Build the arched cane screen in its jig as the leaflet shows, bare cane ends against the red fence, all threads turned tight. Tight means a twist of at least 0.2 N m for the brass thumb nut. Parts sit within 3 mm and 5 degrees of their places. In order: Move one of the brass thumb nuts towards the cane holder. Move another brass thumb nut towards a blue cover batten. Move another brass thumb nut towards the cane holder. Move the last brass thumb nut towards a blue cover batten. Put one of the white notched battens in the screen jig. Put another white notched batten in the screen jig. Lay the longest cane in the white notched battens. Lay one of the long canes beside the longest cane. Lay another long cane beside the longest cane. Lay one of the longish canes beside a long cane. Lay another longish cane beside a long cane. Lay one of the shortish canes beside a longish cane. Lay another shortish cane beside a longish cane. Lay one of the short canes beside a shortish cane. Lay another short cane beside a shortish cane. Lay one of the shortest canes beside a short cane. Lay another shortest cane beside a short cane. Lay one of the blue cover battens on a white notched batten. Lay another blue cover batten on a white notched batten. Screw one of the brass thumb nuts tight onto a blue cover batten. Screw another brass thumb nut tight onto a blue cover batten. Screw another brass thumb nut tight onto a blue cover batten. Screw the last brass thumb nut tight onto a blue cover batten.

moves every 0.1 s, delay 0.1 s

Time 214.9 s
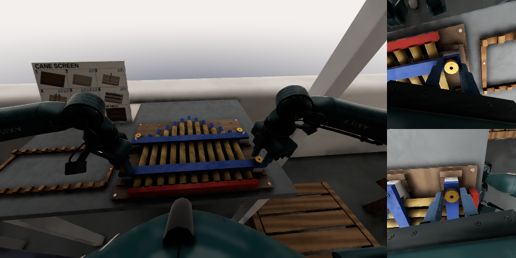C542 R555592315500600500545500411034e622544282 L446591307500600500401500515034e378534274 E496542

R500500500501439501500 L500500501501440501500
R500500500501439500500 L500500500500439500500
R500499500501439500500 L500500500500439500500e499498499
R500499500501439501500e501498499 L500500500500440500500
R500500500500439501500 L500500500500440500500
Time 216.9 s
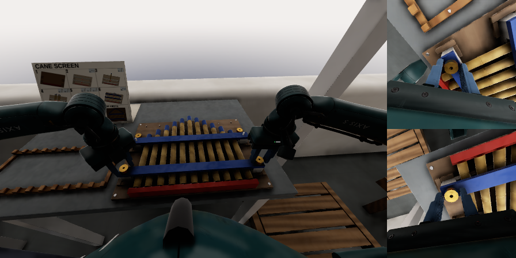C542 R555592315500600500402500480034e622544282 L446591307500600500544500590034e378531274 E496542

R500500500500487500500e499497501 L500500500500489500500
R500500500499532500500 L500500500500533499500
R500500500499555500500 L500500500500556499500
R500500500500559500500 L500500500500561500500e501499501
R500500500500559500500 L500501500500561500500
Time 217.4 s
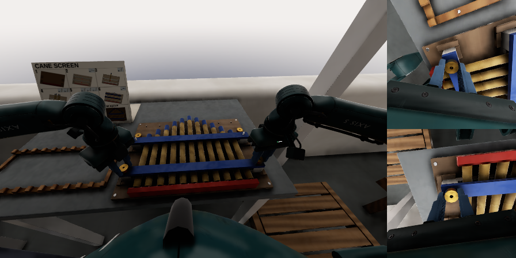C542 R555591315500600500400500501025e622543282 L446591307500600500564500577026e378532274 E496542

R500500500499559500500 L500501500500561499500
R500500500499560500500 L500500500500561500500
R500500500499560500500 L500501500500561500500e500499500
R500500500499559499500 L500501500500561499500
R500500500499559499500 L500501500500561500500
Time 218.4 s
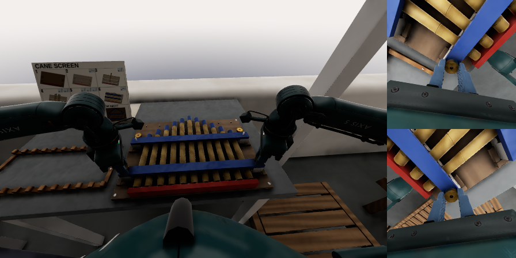C542 R555592315500600500557500582025e622544282 L446591307500600500522500402026e378533274 E496542

R500500500499559500500 L500501500500561500500
R500501500499559500500 L500501500500561500500e500499500
R500501500499560500500 L500501500500561500500
R500500500499560500500 L500501500500561500500
R500500500499559500500e501497499 L500501500499561500500
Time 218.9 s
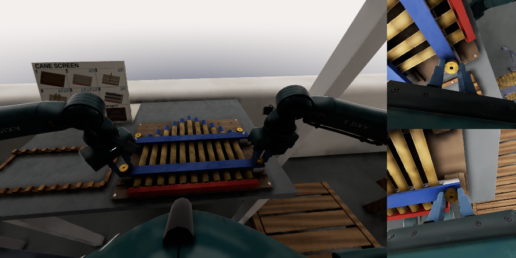C542 R555592315500600500599500489025e622544282 L446591307500600501423500437026e378534274 E496542

R500501500500559499500 L500501500499561500500
R500501500500559499500 L500501500500561500500e501500501
R500500500499560500500 L500501500500561500500
R500501500499556500500 L500501500500557500500
R500500500499535500500 L500501500500537500500
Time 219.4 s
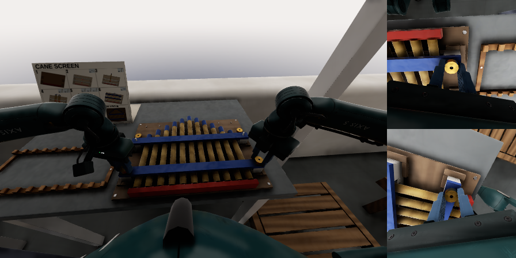C542 R555592315500600500537500407025e622544282 L446592307500600500409500541026e378535274 E496542

R500500500499513500500
hold
hold
R500500500500475500510 L500501500500475501510e501496501
R500500500500451500509 L500501500500450501508
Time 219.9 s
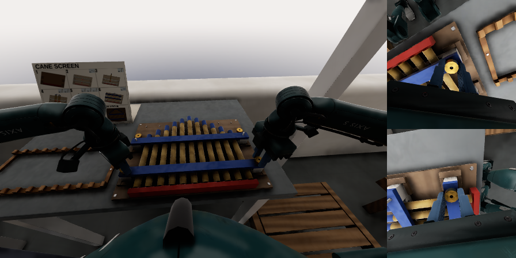C542 R555592315500600500520500402025e622544282 L446591307500600500418500557027e378535275 E496542

R500500500500440500500e498498502 L500499501500440500500
R500500501500439500500 L499499500500439500500
R500500501501439501500 L499500500500439500500
R500501500500439501500 L500501500500439500500
R500500500501439500500 L500500500500439501500
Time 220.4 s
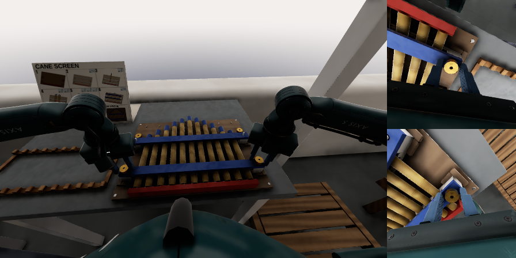C542 R555592315500600500596500472034e622544282 L446591307500600500411500454033e378535274 E496542

R500500500501439500500e500498500 L500500500500439501500e500496500
R500500499500440501500 L501500500501439500500
R500500500500439501500 L500500500501439500500
R500500500500439501500 L500500500500439500500
R500500500501439501500 L500500500500439500500e502497501
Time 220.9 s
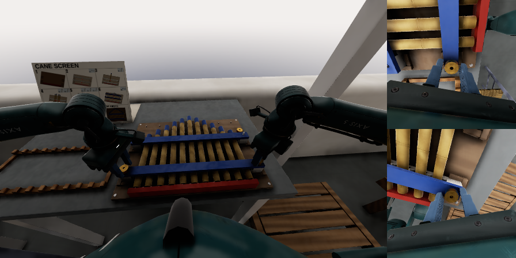C542 R555592315500600500567500574034e622544282 L446591307500600500502500400033e378534274 E496542

R500500500501439501500 L500500500500439500500
R500500500501439500500e501496500 L500499500500439500500
R500500500501440500500 L500500500500439500500
R500500500500439500500 L500500500500439501500e501496501
R500500500500439500500 L500500500500439501500
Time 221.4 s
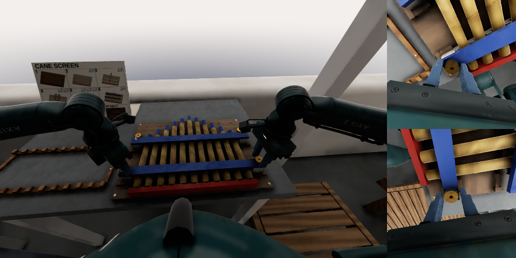C542 R555592315500600500464500593034e622543282 L446591307500600500591500458033e378533274 E496542

R500500500500439501500 L500500500500440500500
R500500500500439501500 L500500500500439500500
R500500500501440501500 L500500500500439500500
R500500500501439500500e500498500 L500500500500439501500e501496501
R500500500501439500500 L500500500500439501500
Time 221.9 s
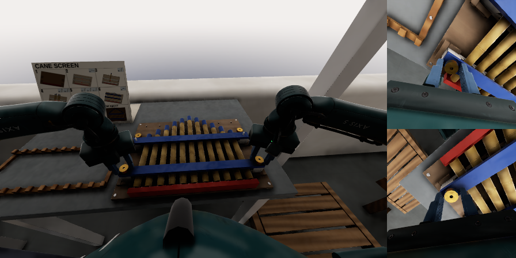C542 R555592315500600500400500510034e622544282 L446591307500600500578500562033e378532274 E496542

R500500500500439500500 L500500500500439500500
R500501500500447500466 L500501500500447500466
R500500500500488500500 L500500500500489500500
R500500500500533500500 L500500500500533500500e502497501
R500500500499556500500e500497500 L500500500500556500500
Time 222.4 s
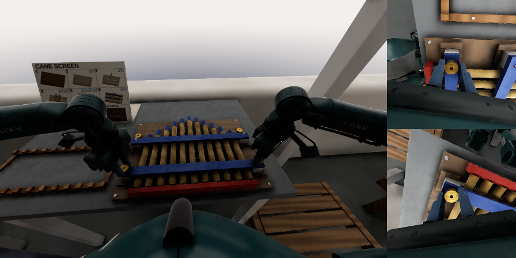C542 R555592315500600500415500448026e622545282 L446592307500600500526500597026e378532274 E496542

R500500500499561500500 L500500500500561500500
R500500500500561499500 L500499500500561500500
R500500500500561499500 L500499500500561500500
R500499500499561500500 L500499500500561499500
R500499500499561500500 L500499500500561500500e500500500
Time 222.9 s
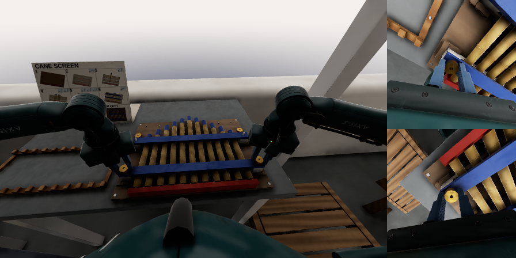C542 R555592315500600500415500553025e622544282 L446591307500600500598500521025e378533274 E496542

R500499500500561499500 L500499500500561500500
R500500500500561499500 L500500500500561500500
R500499500500561500500e500498500 L500500500500561500500e501499501
R500499500499561500500 L500499500500561500500
R500499500499562500500 L500499500500561500500
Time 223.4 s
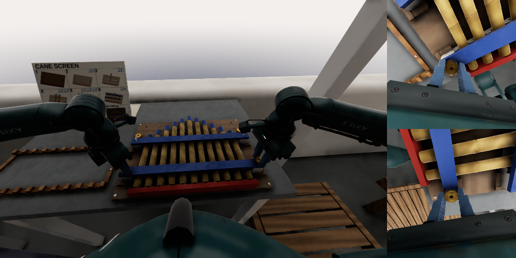C542 R555592315500600500509500600025e622544282 L446592307500600500562500422025e378533274 E496542

R500500500499561500500 L500500500500561500500
R500499500499561499500 L500500500500561500500e501499501
R500499500499561499500 L500499500500561500500
R500499500500561500500 L500499500500561500500
R500500500500561500500e502497498 L500499500500561500500
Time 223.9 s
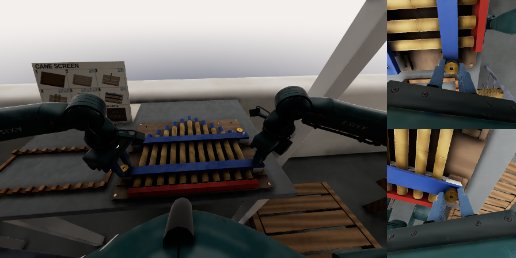C542 R555592315500600500593500536025e622545282 L446592307500600500458500409025e378534274 E496542

R500499500500561500500 L499499500500561500500
R500499500499561500500 L499500500500561500500
R500499500499561500500 L499500500500561500500e499499499
R500499500500561500500 L500500500500561500500
R500499500500561499500 L500499500500561500500
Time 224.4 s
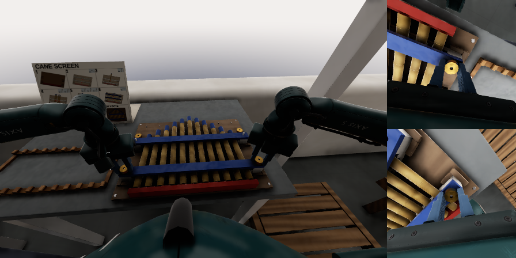C542 R555592315500600500574500433025e622544282 L446592307500600500400500497025e378535274 E496542

R500499500500557500500 L500499500500557500500
R500499500499537500500 L499499500500536500500
L500499500500514501500
hold
R500500499500500500500
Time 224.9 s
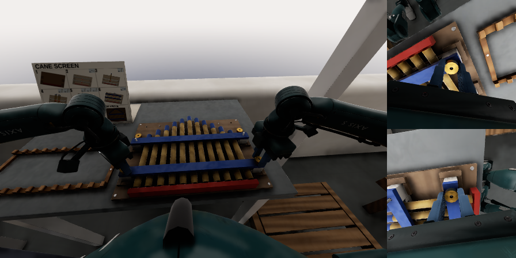C542 R555592315500600500517500401025e622545282 L446592307500600500419500559025e378536275 E496542

hold
hold
R500499500 L500499500500500500500
hold
hold
R500498500
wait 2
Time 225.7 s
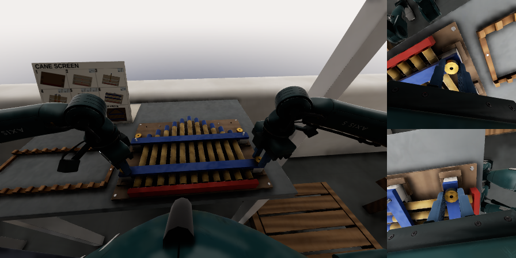C542 R555592315500600500517500401025e622545282 L446592307500600500419500559025e378536275 E496542

hold
R500499500500475500510e500496500 L500500500500476500510e500496499
R500499500500451500509 L500500500501451500509
R500499500501440501500 L499500500500440501500
R500500500501439501500 L500500500500439501500
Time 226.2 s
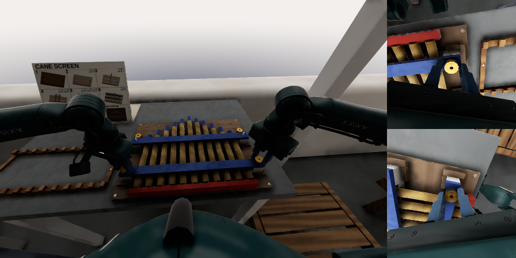C542 R555592315500600500567500426025e622544282 L446592307500600500400500507034e378535274 E496542

R500499500500439501500 L500500500500439500500e501496500
R500499501500439500500e499498502 L500500500500439500500
R500500500501439500500 L499500500500439500500
R500500500501439501500 L500500500500439500500
R500500500500439501500 L500500499500439500500
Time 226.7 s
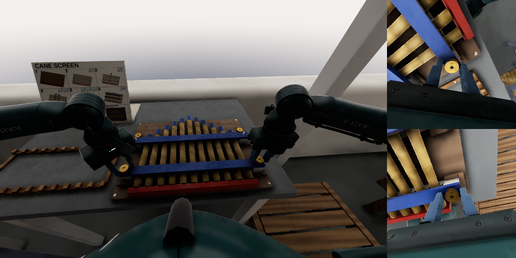C542 R555591315500600500596500527034e622544282 L446591307500600500450500414034e378534274 E496542

R500500500500439500500 L500500500500439501500e499498500
R500500500501439501500 L500500500500439501500
R500500500501439501500 L501500500500439500500
R500500500501439501500e500497500 L500500500500440500500e500498500
R500500500500439500500 L500500500500440500500
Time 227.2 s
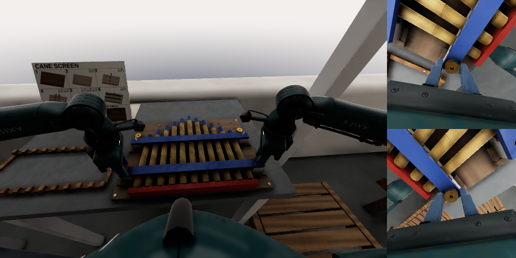C542 R555592315500600500519500598034e622544282 L446591307500600500555500416034e378533274 E496542

R500500500500439500500 L500500500501439501500
R500500500500440500500 L500500500500439501500
R500500500501440501500 L500500500500439500500e501496500
R500500500501439501500 L500500500500439500500
R500500500500439501500e500498500 L500499500500439500500
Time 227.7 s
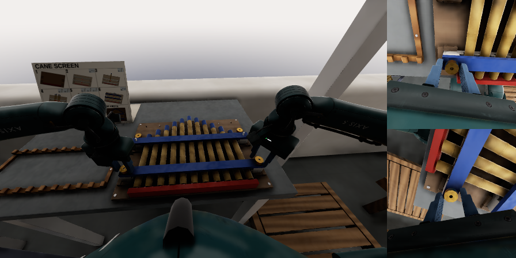C542 R555592315500600500421500561034e622544282 L446591307500600500599500512034e378532274 E496542

R500500500500439500500 L500500500500439501500
R500500500501439500500 L500500500500439501500
R500500499501439500500 L500500500500440500500
R500500500500439500500 L500500500500440500500e500496499
R500500500500447500466e501496500 L500500500500447500466
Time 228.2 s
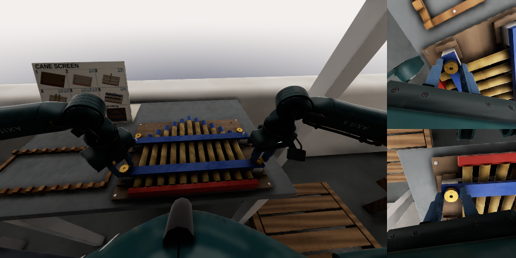C542 R555592315500600500410500456034e622544282 L446592307500600500534500594034e378532274 E496542

R500500500500488500500 L500499500500488501500
R500499500500533500500 L500500500500533500500
R500499500499556500500 L500500500500556500500
R500499500499561500500 L500500500500561499500
R500499500500561500500 L500500500500561499500e501499500
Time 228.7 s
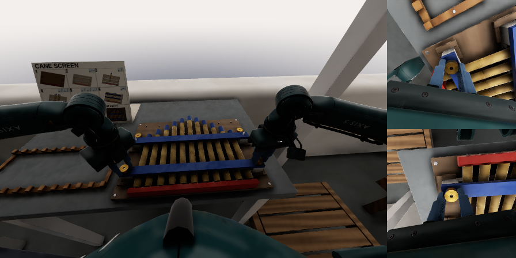C542 R555592315500600500400500500026e622544282 L446591307500600500572500569025e378532274 E496542

R499500500500561500500 L500500500500561500500
R500500500499561500500 L500500500500561500500
R500499500499561500500 L500500500500561500500
R500499500499561499500 L500500499500561500500
R500499500500561499500e499497501 L500500499500561500500e500499500
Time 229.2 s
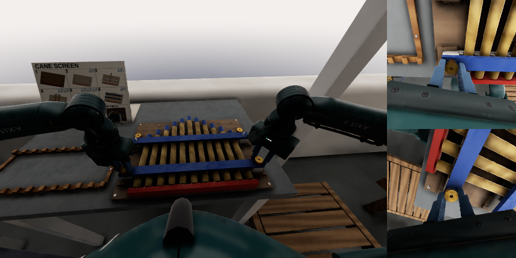C542 R555592315500600500456500590026e622544282 L446591307500600500594500466025e378533274 E496542

R500499500499561499500 L500500500500561500500
R500499500499561499500 L500500500500561500500
R500500500499561499500 L500499500500561500500
R500499500500561499500 L500499500500561500500e500498500
R500499500500561500500 L499499500500561500500
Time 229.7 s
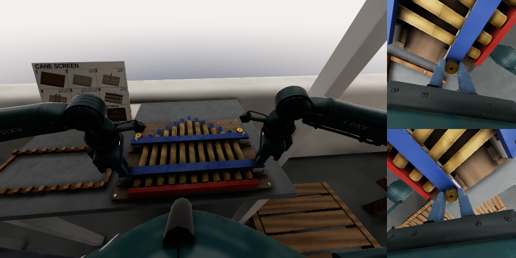C542 R555592315500600500560500580026e622544282 L446592307500600500512500401025e378534274 E496542

R500499500500561500500e501498499 L499499500500561500500
R500499500499561500500 L499500500500561500500
R500499500499562500500 L500500500500561500500
R500500500499561499500 L500499501500561500500
R500499500499561499500 L500499501500561500500e499500500
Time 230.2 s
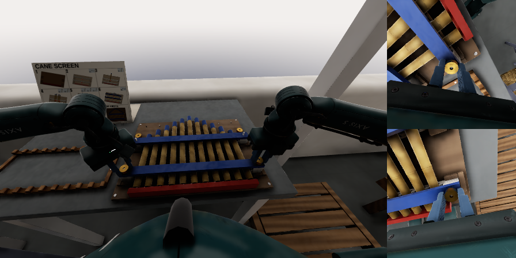C542 R555592315500600500598500481026e622544282 L446592307500600500416500446025e378535274 E496542

R500499500499561500500 L500499500500561500500
R500499500500561500500 L500499500501561500500
R500499500500561500500e500498500 L500500500501561500500e500499500
R500499500500557499500 L500500501500557500500
R500499500499536500500 L500499501500536501500
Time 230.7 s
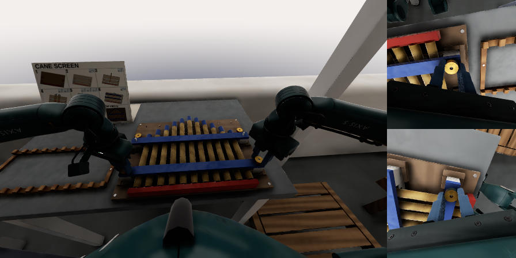C542 R555592315500600500529500404025e622544282 L446591307500600500413500549025e378534274 E496542

R500499500499514500500 L500499500500514501500
hold
hold
R500499500501475500510 L500499500501475500510
R500499500501450500508 L500500500501450501509
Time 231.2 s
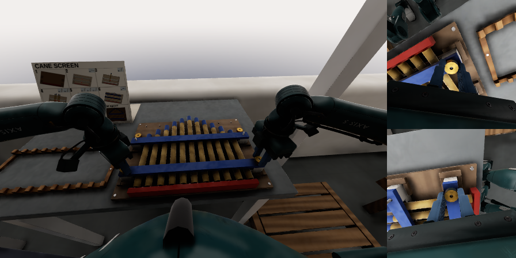C542 R555592315500600500529500404029e622544282 L446591307500600500413500549030e378535274 E496542

R500500500500440500500 L500500500500440501500e502497502
R500501500500440501500 L500500500500440500500
R500500500500439501500e501497499 L500500500500439500500
R500500499500439500500 L499501500500439500500
R500500500501439500500 L500500500500439500500
